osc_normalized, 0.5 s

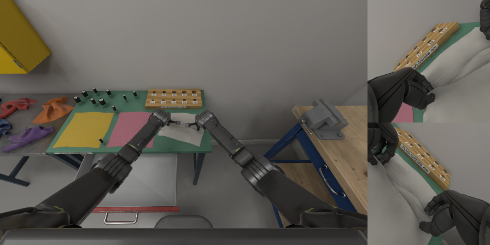R 608 -82 838, -3 0 -100, 100 1 -3, 22, tips 13 22 104, 18 57 105, 3 57 105, -10 56 102, -24 57 92. L 632 91 832, 0 0 -100, -100 -1 0, 5, tips 13 -35 102, 17 -48 104, 4 -57 104, -11 -50 102, -23 -51 92. Base. Head 0 52. Camera 129 0 1496, 61 0 -79, 0 -100 0

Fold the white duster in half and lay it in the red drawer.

[-0.050, 0.022, -0.003, 0.000, -0.081, 0.001, -0.27, -0.001, -0.102, 0.000, 0.000, 0.103, 0.001, 0.000, 0.105, 0.001, 0.001, 0.105, 0.001, 0.004, 0.086, 0.001, 0.000, 0.000, 0.000, 0.000, 0.000, 0.000, 1.00, 0.000, 0.000, 0.000, 0.000, 0.000, 0.000, 0.000, 0.000, 0.000, 0.000, 0.000, 0.000, 0.000, 0.000, 0.000, 0.000, 0.000, 0.000, 0.000, 0.000]
